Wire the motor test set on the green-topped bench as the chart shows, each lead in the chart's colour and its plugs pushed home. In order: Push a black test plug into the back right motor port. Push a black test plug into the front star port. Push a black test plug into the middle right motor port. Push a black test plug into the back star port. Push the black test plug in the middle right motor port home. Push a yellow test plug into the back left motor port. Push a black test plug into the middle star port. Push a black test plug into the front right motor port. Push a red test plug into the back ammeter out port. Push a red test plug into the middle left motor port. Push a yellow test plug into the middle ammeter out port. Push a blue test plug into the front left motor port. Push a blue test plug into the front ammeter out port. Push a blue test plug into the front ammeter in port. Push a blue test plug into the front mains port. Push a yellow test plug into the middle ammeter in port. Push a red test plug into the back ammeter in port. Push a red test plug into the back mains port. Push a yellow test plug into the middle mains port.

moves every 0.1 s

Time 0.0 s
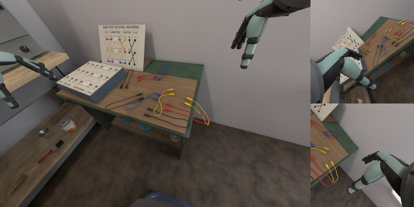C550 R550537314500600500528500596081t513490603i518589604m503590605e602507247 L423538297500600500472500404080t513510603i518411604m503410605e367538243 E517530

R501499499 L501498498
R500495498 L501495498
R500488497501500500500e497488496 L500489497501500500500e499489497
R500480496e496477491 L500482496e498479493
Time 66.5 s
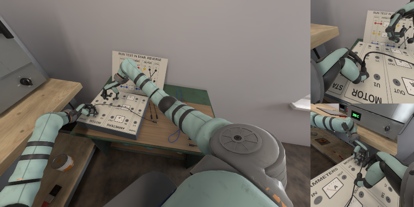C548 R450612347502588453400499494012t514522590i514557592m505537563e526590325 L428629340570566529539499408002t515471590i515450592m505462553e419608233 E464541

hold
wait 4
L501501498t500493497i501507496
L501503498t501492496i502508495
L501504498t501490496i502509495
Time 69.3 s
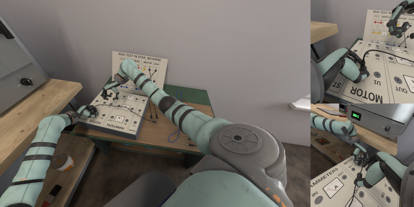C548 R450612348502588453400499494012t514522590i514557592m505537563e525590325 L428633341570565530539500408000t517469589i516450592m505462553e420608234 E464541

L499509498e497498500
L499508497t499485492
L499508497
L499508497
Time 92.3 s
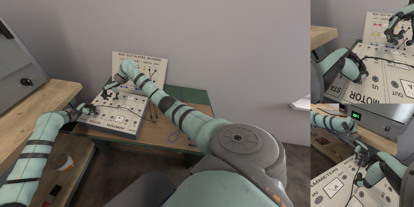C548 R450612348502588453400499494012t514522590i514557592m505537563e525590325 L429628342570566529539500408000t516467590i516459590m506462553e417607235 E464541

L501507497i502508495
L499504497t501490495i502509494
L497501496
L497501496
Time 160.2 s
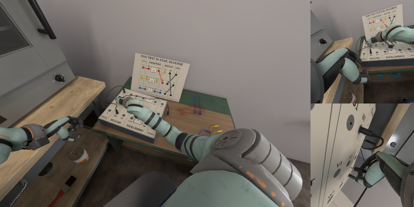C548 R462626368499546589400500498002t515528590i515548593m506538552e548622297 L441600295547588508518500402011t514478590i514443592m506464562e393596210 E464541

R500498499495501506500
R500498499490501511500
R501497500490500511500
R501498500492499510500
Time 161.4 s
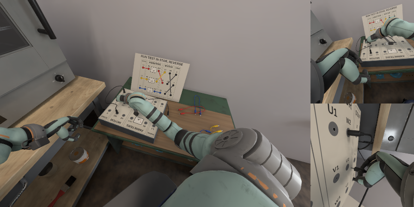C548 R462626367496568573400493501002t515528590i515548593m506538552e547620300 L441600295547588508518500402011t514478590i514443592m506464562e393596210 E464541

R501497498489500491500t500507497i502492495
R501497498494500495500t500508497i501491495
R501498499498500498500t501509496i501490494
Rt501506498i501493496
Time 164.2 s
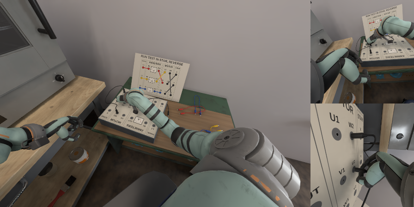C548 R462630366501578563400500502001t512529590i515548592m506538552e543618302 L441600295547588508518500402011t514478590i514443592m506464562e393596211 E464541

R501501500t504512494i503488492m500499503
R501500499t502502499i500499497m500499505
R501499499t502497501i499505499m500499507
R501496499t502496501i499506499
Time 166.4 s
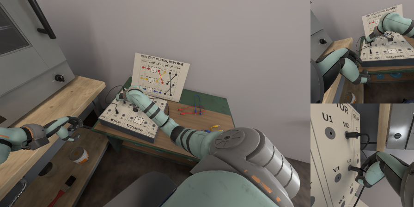C548 R462627366501578563400500502001t515528590i515548591m505537561e542617303 L441599295547588508518500402011t514478590i514443592m506464562e393596210 E464541

R501502499i503485491m500500497
R501504500t502515492i503486491m500500497
R501506500t502514493i503487493
R501507500t502513494i502488494m500500497
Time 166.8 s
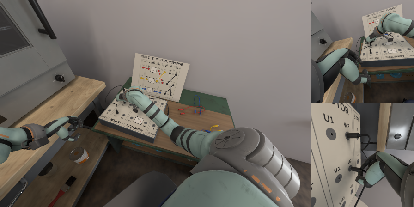C548 R462628367501577563400500502001t514529590i515548591m506537558e542618304 L441600295547588508518500402011t514478590i514443592m506464562e393596211 E464541

R501508501t502512494i502489494
R501508501t503511495m500500497
R501507501i501490495
Rt504510495m500500498
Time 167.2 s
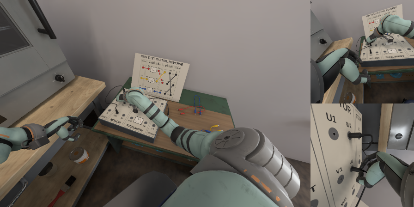C548 R462629367501578563400500502001t513529590i518548591m506537555e542618303 L441600295547588508518500402011t514478590i514443592m506464562e393596211 E464541

R501505500m500501498
hold
hold
R500499500
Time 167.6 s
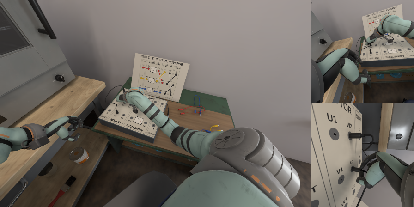C548 R462629367501578563400500502002t512528589i518548592m506538553e542618303 L441600295547588508518500402011t514478590i514443592m506464562e393596211 E464541

hold
Rt506511495i500490494
R501500500
R501498499
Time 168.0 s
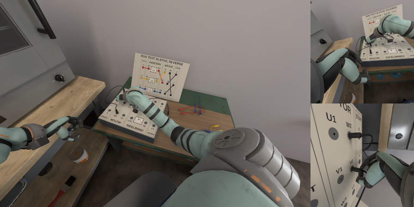C548 R462629366501578563400500502002t513528590i516547592m506538553e542618303 L441599295547588508518500402011t514478590i514443592m506464562e393596210 E464541

hold
hold
hold
hold
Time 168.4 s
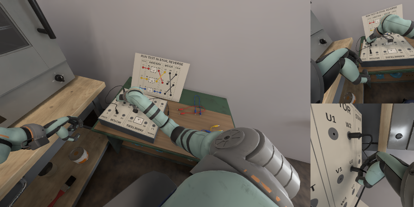C548 R462629366501578563400500502002t514528590i516547592m506538553e542618303 L441599295547588508518500402011t514478590i514443592m506464562e393596210 E464541

R501498499
hold
hold
R500499499
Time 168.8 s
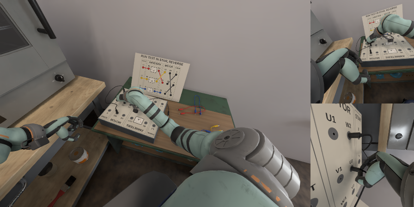C548 R462628366501578563400500502002t515528590i516547592m506538553e542618303 L441599295547588508518500402011t514478590i514443592m506464562e393596210 E464541

R500500499t503508497i501494497
R500503500t500502499i500498499
R501506500t500499500i500501500
R501506500t501498500i500502500
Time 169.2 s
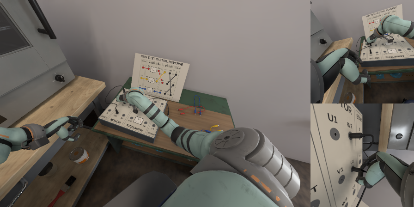C548 R462630366501578563400500502003t514527590i516548592m506538553e542618303 L441600295547588508518500402011t514478590i514443592m506464562e393596211 E464541

Rt501497500i500502500
R501500500t501497500i500503500
Rt499494501i499507500m500499502
Rt500496501m500499506
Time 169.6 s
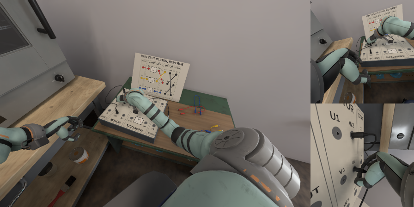C548 R462631366501578563400500502010t514522590i516553592m506537554e543618302 L441599295547588508518500402011t514478590i514443592m506464562e393596210 E464541

Rt500499500m500498506
Rt500501500i499502500m500499506
Rm500500505
Rm500501505
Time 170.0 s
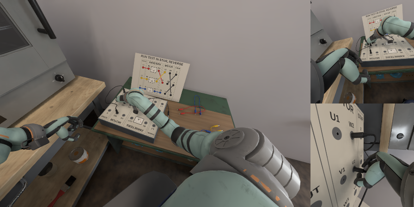C548 R462630366501578563400500502011t514522591i515556592m506536560e543618302 L441599295547588508518500402011t514478590i514443592m506464562e393596210 E464541

Rm499502505
hold
R500496497
R500489490
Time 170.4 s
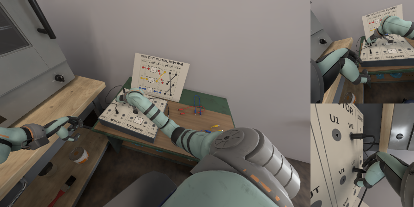C548 R462630366501578563400500502012t514522591i514557592m505537564e543618302 L441599295547588508518500402011t514478590i514443592m506464562e393596210 E464541

R503479483
R512468483499502500500m500500499
R524465487498505500500
R539475494497508500500
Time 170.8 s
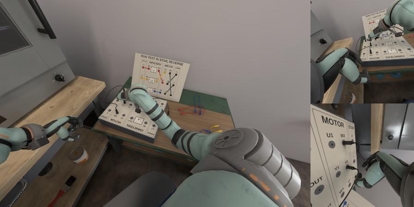C548 R468618359503578562400500505012t514522591i514557592m505537563e543619300 L441599295547588508518500402011t514478590i514443592m506464562e393596210 E464541

R552486499497510500500m500499499
R557493501497511500500e523508488
R557495501496511500500
R557495501496511500500
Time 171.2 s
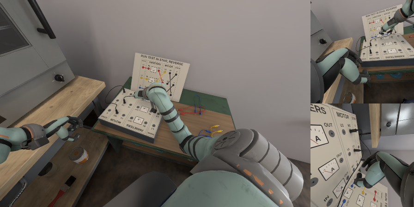C548 R495614359512582556403499523012t514522591i514557592m505536562e553622295 L441599295547588508518500402011t514478590i514443592m506464562e393596210 E464541

R558495501497512500500
R558496500497512500500
R557496500497511500500e525501489
R555496501497511501500e523499490
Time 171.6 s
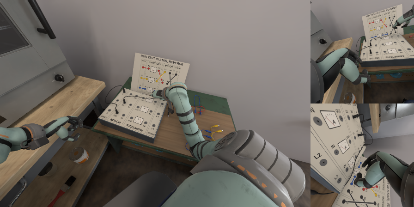C548 R520613359520585549408499539012t514522591i514557592m505536562e566623290 L441599295547588508518500402011t514478590i514443592m506464562e393596210 E464541

R550498501497510501500e522498490
R541505500498508500500e518499487
R531511500498506500500e514501484
R520514500e508502485
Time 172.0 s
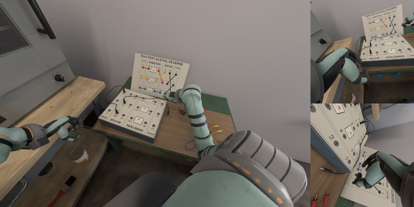C548 R535616360524587544412500548012t514522591i514557592m505536562e574623284 L441600295547588508518500402011t514478590i514443592m506464562e393596210 E464541

R511513499500502500500
R505507499
hold
hold
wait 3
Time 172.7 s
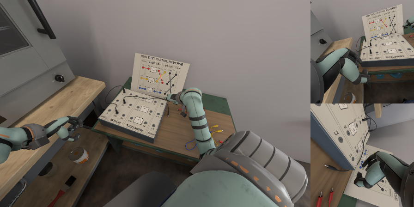C548 R538620360524587544413500549012t514522591i514557592m505536562e576624280 L441600295547588508518500402011t514478590i514443592m506464562e393596210 E464541

R499498498
hold
R500498499
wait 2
R500488500498505501500
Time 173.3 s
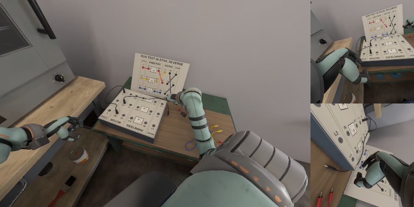C548 R538620360525587544413500549012t514522591i514557592m505536562e575624280 L441600295547588508518500402011t514478590i514443592m506464562e393596210 E464541

R500476500496512503500
R500468500494517504500
R500467501492520506500
R501477502493523507500e474495527
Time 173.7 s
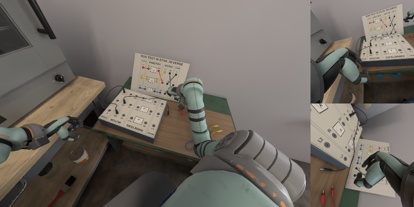C548 R538610360527591532424500565011t514522591i514557592m505536562e569622292 L441600295547588508518500402011t514478590i514443592m506464562e393596210 E464541

R501490501493525508500
R501496500493525509500
R501497500495524509500
R501498500496524510500
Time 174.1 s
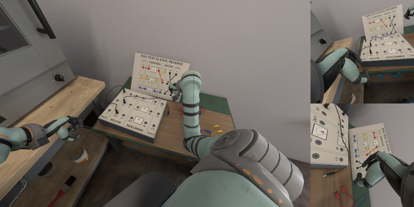C548 R539606360521597510458500591011t514522591i514557592m505536562e557621297 L441599295547588508518500402011t514478590i514443592m506464562e393596210 E464541

R501498500496525510500
R501498500497525510500
R501498499499524510500
R502498499500524510500
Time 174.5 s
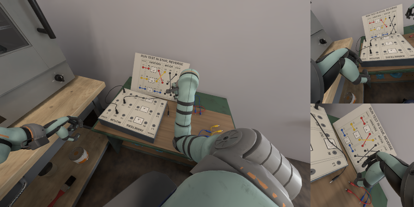C548 R539606360506600500494500600011t514522591i514557592m505536562e545622296 L441599295547588508518500402011t514478590i514443592m506464562e393596210 E464541

R502498499501524510500
R502498498502524510500
R502498498503524510500e494501494
R502499498504525510500
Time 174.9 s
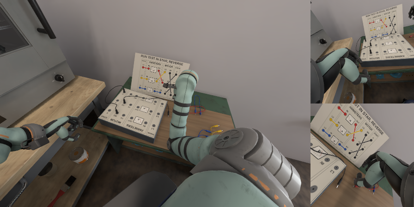C548 R539606360490599503532500595011t514522591i514557592m505536562e539622294 L441599295547588508518500402011t514478590i514443592m506464562e393596210 E464541

R502502498505524510500
R502516498506522509500
R501531498506521507500e530515472
R502543498505518506500e543514469
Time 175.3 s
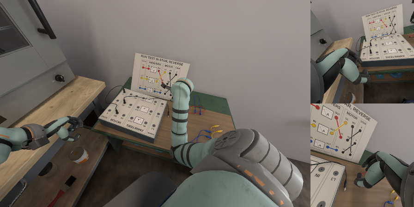C548 R539613360480597517563499578011t514522591i514557592m505536562e545626285 L441600295547588508518500402011t514478590i514443592m506464562e393596210 E464541

R502548499505514505500e551509473
R501545498504511504500e549502481
R501538498503509504500e535499486
R501529498503507503500e518499489
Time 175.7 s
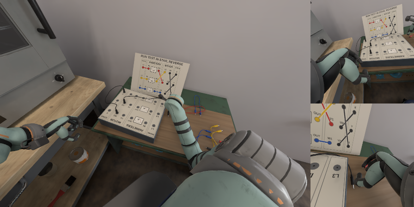C548 R539633360478594527577499564011t514522591i514557592m505536562e563628276 L441599295546588508518500402011t514478590i514443592m506464562e393596210 E464541

R500520498502505502500e508500493
R500510499501503501500
R500502499
hold
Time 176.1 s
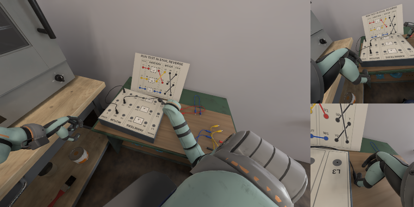C548 R539639360479593530580499560011t514522591i514557592m505536562e566628273 L441599295547588508518500402011t514478590i514443592m506464562e393596210 E464541

hold
R502508498502500502500t500497500i500503500
R502519498504500504500
R502522499504501504500
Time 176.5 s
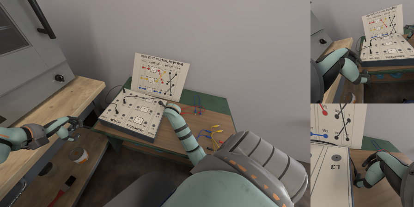C548 R539645360475591533580500560015t514520591i514559592m505536562e569628271 L441599295547588508518500402011t514478590i514443592m506464562e393596210 E464541

R501521500503501503500e512497496
R499517502
R498511503
R498504502
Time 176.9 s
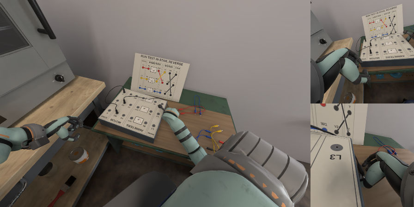C548 R539652361474590535581501559016t514519591i514559592m505536562e572627270 L441600295547588508518500402011t514478590i514443592m506464562e393596210 E464541

R499500500
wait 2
Rt500503500i500497500
Rt500505500i500495500
Ri500495500
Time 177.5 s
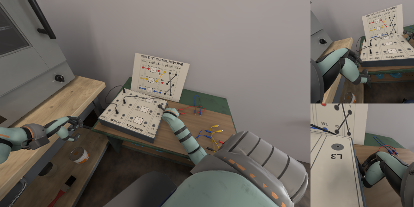C548 R539652361474590535581501559014t514521591i514558592m505536562e572627270 L441600295547588508518500402011t514478590i514443592m506464562e393596210 E464541

Ri500495500
Rt500502500i500495500
Ri501495500
Rt500502500i501494500
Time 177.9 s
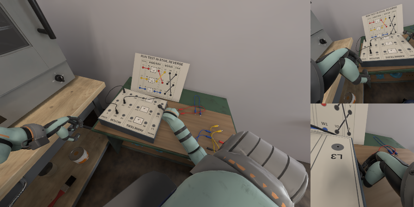C548 R539652361474590535581501559007t514525591i515552592m505536562e572627270 L441600295547588508518500402011t514478590i514443592m506464562e393596210 E464541

Rt500500499i500498499
Rt501504497i501496496m500500498
Rt501508496i501493495m501500497
hold
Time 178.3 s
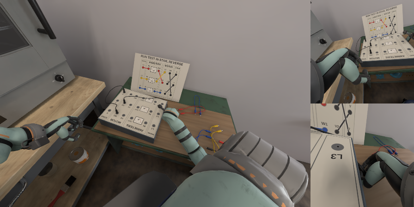C548 R539652361474590535581501559003t515527589i516548590m505536561e572627270 L441600295547588508518500402011t514478590i514443592m506464562e393596210 E464541

Rt501508497i501493497m500500497
Ri501493498m500500497
Rt501508498
Rt501508497i502492497m500500497
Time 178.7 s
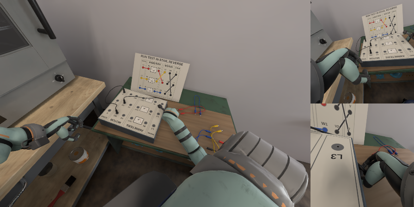C548 R539652361474590535581501559001t515529589i515548591m505536557e572627270 L441600295547588508518500402011t514478590i514443592m506464562e393596210 E464541

Ri502491496
Rt501508497m500500497
hold
hold
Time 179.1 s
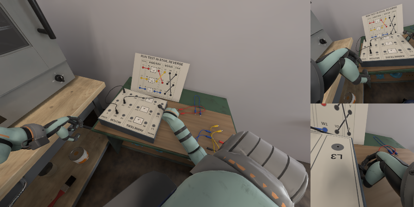C548 R539652361474590535581501559000t515529589i518547592m505536554e572627270 L441600295547588508518500402011t514478590i514443592m506464562e393596210 E464541

Ri500490495m500501499
R500496499
R500486499500498500500
R499474499500496500500
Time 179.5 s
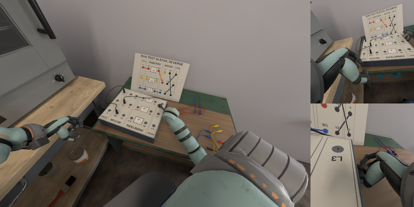C548 R538650361473590534580501560000t515529589i520546592m505537553e572627270 L441600295547588508518500402011t514478590i514443592m506464562e393596210 E464541

R498462498499492499500e501499509
R497453497499487498500e503497514
R497447497499484498500t502509497i497490493m500501500e498497518
R495445496498483499500e492498522
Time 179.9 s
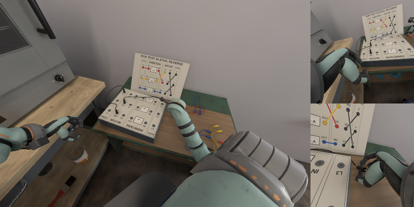C548 R537631360470591528568500573000t516532589i519542589m505537553e572626275 L441600295547588508518500402011t514478590i514443592m506464562e393596210 E464541

R491453493498481498500t500507498i499495498
R486465491498478497500t500507497i500494497
R486481490498482498500
R493494494499491499500t501508496i501492496
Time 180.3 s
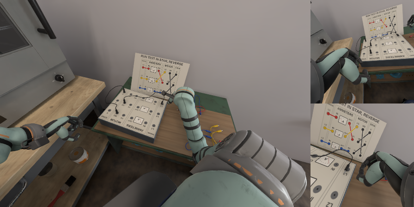C548 R533616357467593517546500589000t515534589i517542590m505538553e568625283 L441600295547588508518500402011t514478590i514443592m506464562e393596210 E464541

hold
hold
Rt501506497i501495497m500500498
R500498499t500501500i500499500
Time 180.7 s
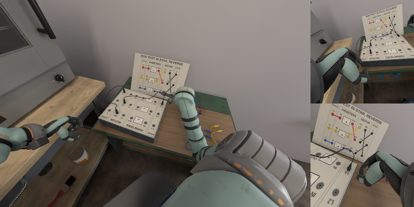C548 R531616356466593515542501591000t515533590i516541591m505538552e568625283 L441599295547588508518500402011t514478590i514443592m506464562e393596210 E464541

Rm500500501
Ri500500499m500499503
Rm500499504
Rt500501499i500500499m500499503
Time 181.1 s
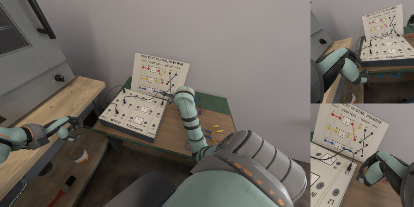C548 R531615356466593515542501591000t514533590i516542591m505537554e568625283 L441599295547588508518500402011t514478590i514443592m506464562e393596210 E464541

Rt500497500i499505501m500500504
Rt500492500i499511501m500500504
Rt500489502i498513501
Rt500492501i499510500
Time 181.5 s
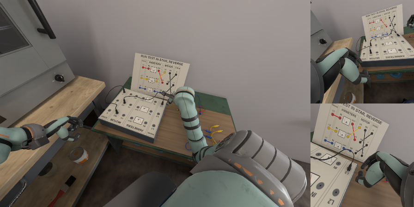C548 R531616356466593515542501591002t514528590i515550592m506537558e568625283 L441599295547588508518500402011t514478590i514443592m506464562e393596210 E464541

Rt500496500m500500504
hold
Ri500499500
Ri500499500
hold
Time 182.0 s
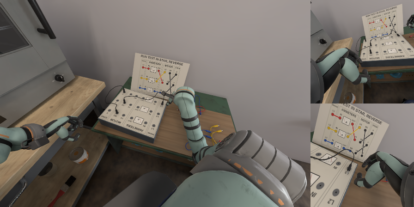C548 R531616356466593515542501591011t514522590i515556591m505537562e568625283 L441599295547588508518500402011t514478590i514443592m506464562e393596210 E464541

hold
hold
R500498500500502500500
R499498501500507499500
R498499502500512498500
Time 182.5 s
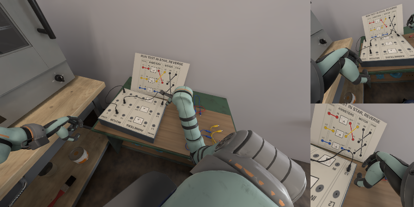C548 R531615357468593517549500587011t514522591i515556591m505537562e565626284 L441599295547588508518500402011t514478590i514443592m506464562e393596210 E464541

R498499503499517498500
R497499504499522498500
R496499505499524498500
R497498506498525498500e461496509
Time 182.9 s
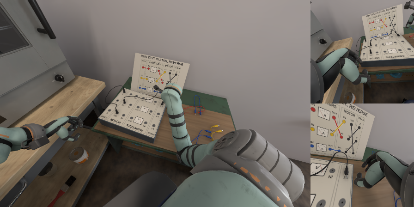C548 R530616359476594524571501570011t514522591i515556591m505537562e550626285 L441600295547588508518500402011t514478590i514443592m506464562e393596210 E464541

R497498506498525498500
R496499506498525498500
R496499506498525498500
R496498506498525498500
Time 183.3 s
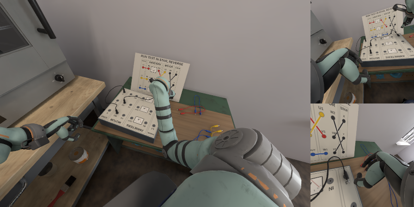C548 R529616362490596527594501534011t514522591i515556591m505537562e533623288 L441599295547588508518500402011t514478590i514443592m506464562e393596210 E464541

R497499506497526498500e468484512
R497499506497525499500e473483514
R497498506498523499500e475483514
R498500506498521499500e477483512
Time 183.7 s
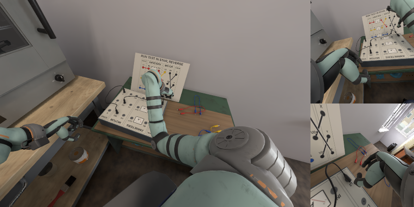C548 R528616365501597525600500497011t514522591i515556591m505537562e520615294 L441599295547588508518500402011t514478590i514443592m506464562e393595210 E464541

R498505506498517500500
R497510505499513500500
R498513505500508500500
R500512504500504500500
